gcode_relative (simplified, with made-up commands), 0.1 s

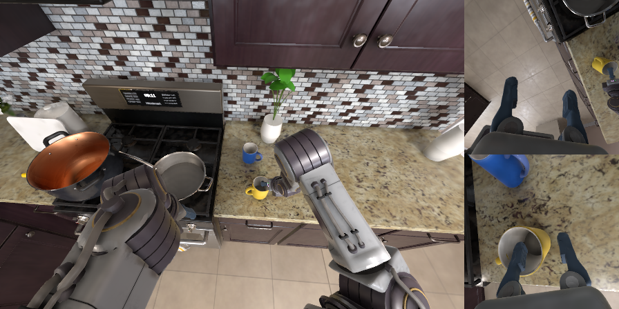R 364 -398 1010, 46 -22 -86, -59 -80 -12, 49. L 369 -10 1296, 0 0 -100, 0 -100 0, 72. Base. Camera 216 -48 1683, 46 -39 -80, -65 -76 0

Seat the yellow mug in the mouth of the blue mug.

T1 G91 G1 X0.3 Y-0.3 Z-2.8 A0.0 B0.0 C0.0 S35.0
